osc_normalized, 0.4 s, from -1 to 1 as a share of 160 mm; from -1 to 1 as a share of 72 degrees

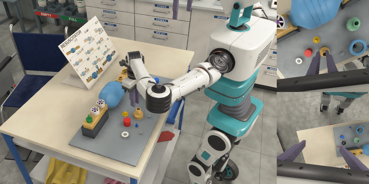R 426 -111 383, 0 0 -100, 0 100 0, 128. L 355 380 102, 1 -1 -100, 1 -100 1, 20. Base. Camera -293 1119 984, 50 -59 -64, -77 -64 -1

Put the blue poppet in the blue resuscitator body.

[0.000, 0.000, 0.000, 0.000, 0.000, 0.000, -1.00, -0.277, 0.279, -0.223, 0.000, 0.000, 0.000, 0.68, 0.000, 0.000, 0.000]
